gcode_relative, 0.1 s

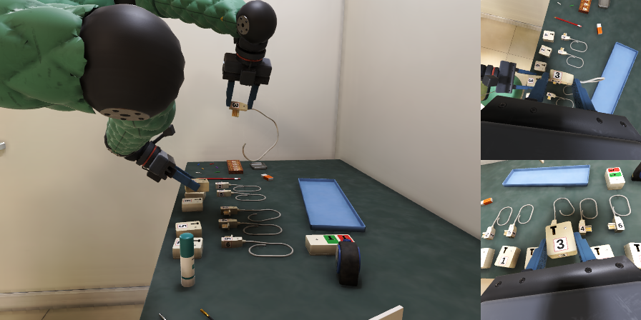R 701 209 103, 80 3 -60, 7 -100 5, 49. L 826 214 315, -8 53 -84, 99 -3 -12, 46. Camera 675 -650 359, 17 96 -22, 98 -17 0

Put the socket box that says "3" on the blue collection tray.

T1 G91 G1 X13.3 Y-2.3 Z16.2 A-1.6 B0.8 C-1.2 S39.1
T2 G91 G1 X0.0 Y-1.2 Z-2.3 A0.0 B0.0 C0.0 S35.8
